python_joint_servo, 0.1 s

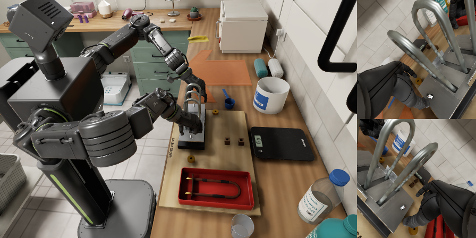R joints 117 24 -118 119 59 -64 100, 496 -23 1006, 7 1 -100, 99 10 7, 39, tips 13 4 105, 13 74 105, 5 37 63, -8 34 56, -18 33 50. L joints 112 57 -116 119 64 -49 55, 522 179 1006, 6 -2 -100, -94 33 -6, 40, tips 13 -3 105, 13 -74 105, 5 -37 62, -8 -34 55, -18 -33 50. Torso joints 717. Base. Camera 511 -586 1601, -8 73 -68, 100 6 -6
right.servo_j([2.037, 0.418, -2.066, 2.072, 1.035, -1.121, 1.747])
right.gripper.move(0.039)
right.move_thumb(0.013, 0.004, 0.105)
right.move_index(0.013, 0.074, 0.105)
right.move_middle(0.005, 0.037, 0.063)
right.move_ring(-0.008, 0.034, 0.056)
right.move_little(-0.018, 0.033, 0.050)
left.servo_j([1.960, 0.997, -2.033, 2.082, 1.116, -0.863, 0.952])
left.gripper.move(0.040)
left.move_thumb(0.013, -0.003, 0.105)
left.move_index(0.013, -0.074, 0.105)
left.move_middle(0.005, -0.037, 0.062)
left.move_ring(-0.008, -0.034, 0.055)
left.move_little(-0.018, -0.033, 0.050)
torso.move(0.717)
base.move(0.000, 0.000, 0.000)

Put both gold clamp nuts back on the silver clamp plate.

right.servo_j([2.042, 0.499, -2.090, 2.097, 1.042, -1.078, 1.670])
right.gripper.move(0.022)
right.move_thumb(0.013, 0.012, 0.105)
right.move_index(0.013, 0.064, 0.105)
right.move_middle(0.005, 0.037, 0.062)
right.move_ring(-0.008, 0.033, 0.056)
left.servo_j([1.946, 0.962, -2.043, 1.923, 1.364, -0.731, 0.555])
left.gripper.move(0.039)
left.move_thumb(0.013, -0.004, 0.104)
